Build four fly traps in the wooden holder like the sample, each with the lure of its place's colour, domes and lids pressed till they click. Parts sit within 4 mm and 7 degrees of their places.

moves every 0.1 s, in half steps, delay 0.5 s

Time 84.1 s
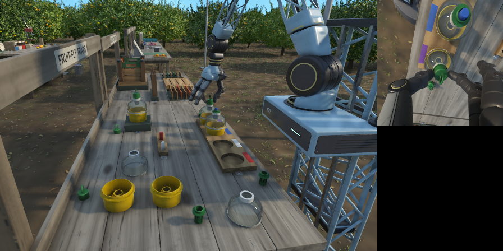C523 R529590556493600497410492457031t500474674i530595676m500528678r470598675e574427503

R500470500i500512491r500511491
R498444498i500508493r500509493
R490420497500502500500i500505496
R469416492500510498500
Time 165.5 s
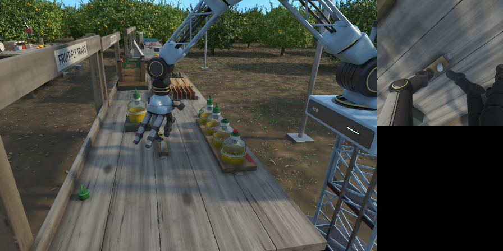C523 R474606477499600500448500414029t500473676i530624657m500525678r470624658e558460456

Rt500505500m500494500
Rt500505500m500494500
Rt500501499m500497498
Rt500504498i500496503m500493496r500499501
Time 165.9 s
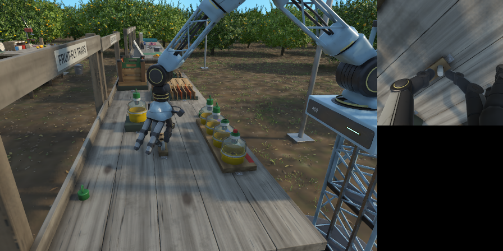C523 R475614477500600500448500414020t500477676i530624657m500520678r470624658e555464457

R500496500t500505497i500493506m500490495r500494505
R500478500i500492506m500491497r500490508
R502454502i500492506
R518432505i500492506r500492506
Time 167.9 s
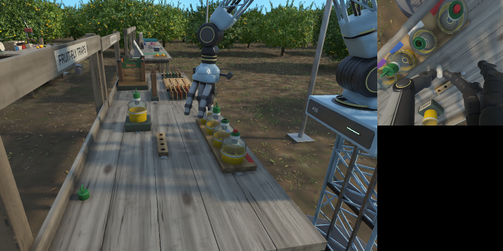C523 R524576487497600498448497414011t500481675i530595676m500515678r470595676e605424463

hold
hold
hold
R496508504498500500500
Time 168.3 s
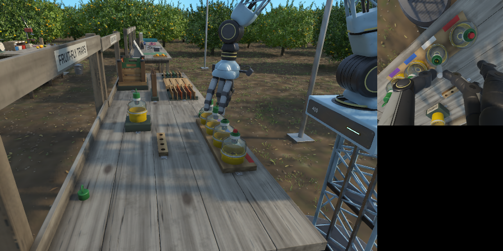C523 R540576491496600497448496414011t500481675i530595676m500515678r470595676e614421465

R496514504496500500500
R496518504496500500500
R500518502
R502524500
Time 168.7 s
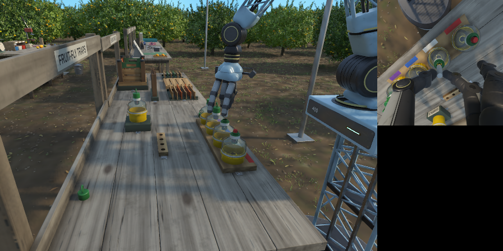C523 R541577491497600497448496414011t500481675i530595676m500515678r470595676e613421465

R500530500
R500536500
R500534500t500504499m500493497
R500526500t500501500m500498499
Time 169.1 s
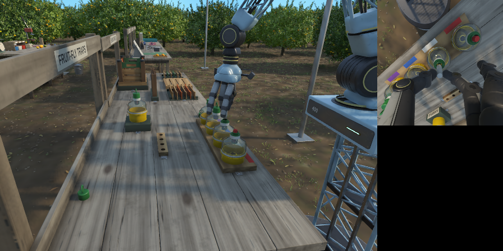C523 R540580492497600495448494415011t500481675i530595676m500515678r470595676e610422466

R500514500t500499500m500501500
R500506500
Rt500499500m500501500
Rt500499500
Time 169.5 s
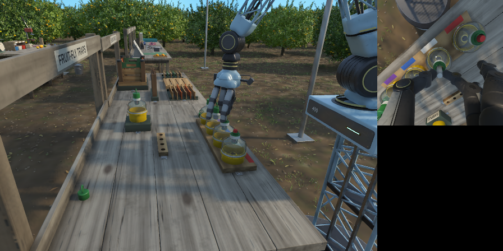C523 R541587492497600495448494415011t500481675i530595676m500515678r470595676e604424468

Rt500497500m500503500
Rt500493500i500510495m500508500r500510495
Ri500519489r500517491
Ri500520488r500520488
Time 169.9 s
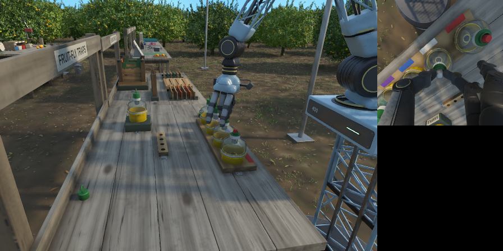C523 R540589492497600495448494415014t500479675i530595676m500517678r470595676e602425468

R500496502t500499500i500519487r500516489
R499478508500502500500i500513491r500512491
R497460522500504500500t500499500i500508494m500502499r500509492
R491448547500508500500t500495500i500504497m500505499r500506495
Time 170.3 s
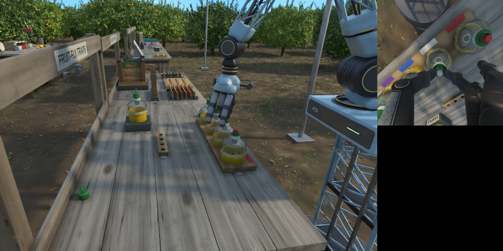C523 R540589492497600495448494415023t500476676i530599674m500521678r470600674e602425468

R485446573500510500500t500491500i500501499m500508500
R480454593502512498500i500502498m500508500r500504496e501500514
R481464605502514498500r500502498e485508519
R477476608502516498500r500502498e472514526
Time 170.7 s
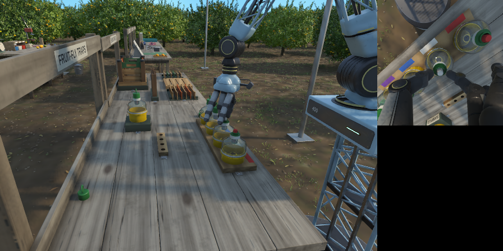C523 R540587493497600495448494415029t500473676i530622659m500525678r470620661e606424468

R477482612502516498500i500503497e466518532
R477490614502516500500e460522535
R477494614502516500500
R479500614504516498500
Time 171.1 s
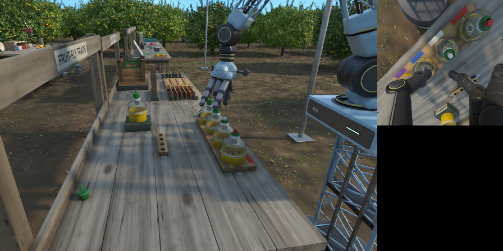C523 R537576509497600496441495419044t500466676i530623659m500533678r470623658e607424471

R477508612504516498500
R477516610502516500500
R479520612502516500500
R481528611504514500500
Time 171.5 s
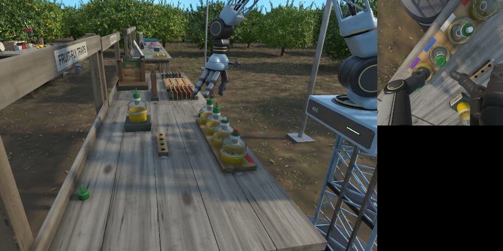C523 R532573532497600496432496426047t500464676i530622659m500534678r470623659e599428479

R479538606504514500500
R480550599502514500500e446562558
R482560595502514500500
R483574583502512500500
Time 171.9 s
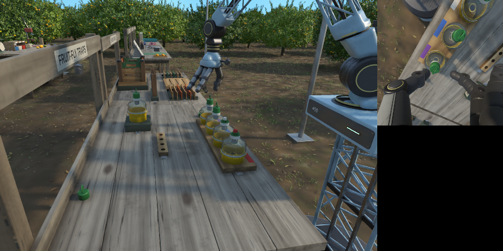C523 R527575555499600497424497435047t500464676i530622659m500534678r470623659e588437490

R484584571502510500500
R489588551502506502500
R494584530502504502500
R497564512
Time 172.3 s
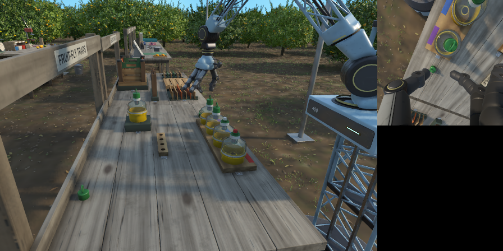C523 R523583578500600498418499443047t500464676i530622659m500534678r470623659e577450503

R498546502
R500524500
hold
hold
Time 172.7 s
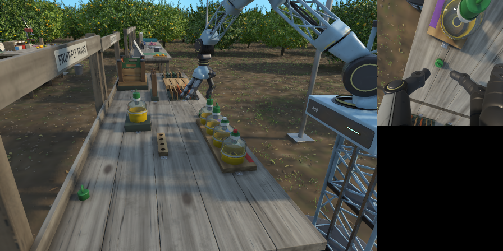C523 R520601591500600499414499448047t500464676i530622659m500534678r470623659e569464514

hold
hold
R498522498
R496544498502500500500
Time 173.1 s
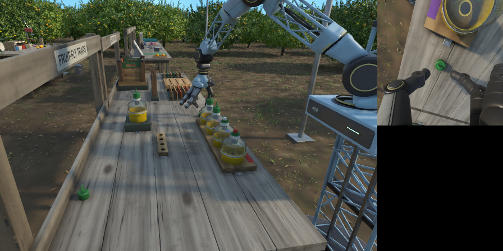C523 R520609592500600499414499449047t500464676i530622659m500534678r470623659e568467516

R496558500e478536507
R498554500t500501500i500502498m500499500r500502498
R500542498t500505500m500495500
R500528500t500508500m500492500
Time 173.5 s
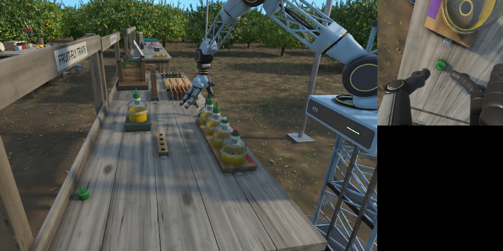C523 R520609592499600500414499449047t500464676i530622659m500534678r470623659e568468517

R500514500t500511500i500503497m500490500
Rt500511500m500489500
Rt500508498i500502498m500489497r500501499
Rt500518493i500499500m500471488r500498501
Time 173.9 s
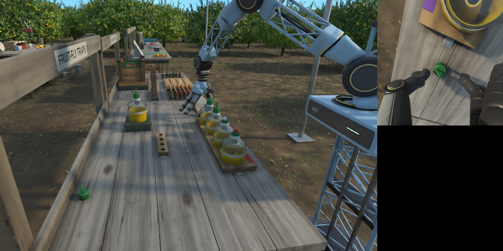C523 R520620592500600500414500449047t500464676i530622660m500534678r470623659e564474519

Rt500529486i500496503m500455475r500495504
Rt500530485i500494505m500453473r500493505
R500496500t500532485i500495504m500452473r500494504
R500476498t500531486i500496503r500496503
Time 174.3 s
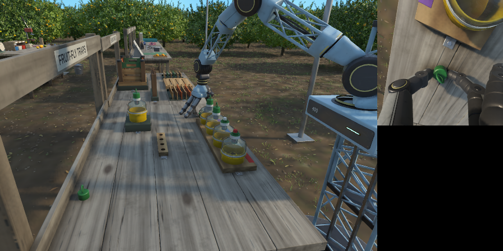C523 R520623592500600500414500449029t500473676i530621661m500526678r470622660e564475519

R500452498t500530486
R495424490500502500500i500497502r500502499
R491410479500506500500
R481404461500512500500e510446443
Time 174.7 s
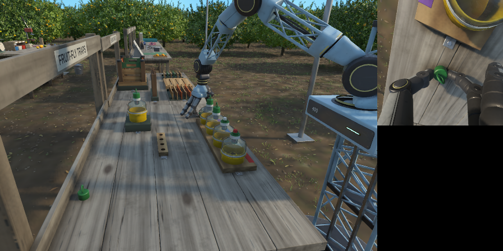C523 R520623592500600500414500449026t500476675i530613667m500525677r470611668e564475519

R476408443498516500500
R471420428498520500500i500499501r500499500
R473432418500524498500
R472440408500528498500i500499500r500498501
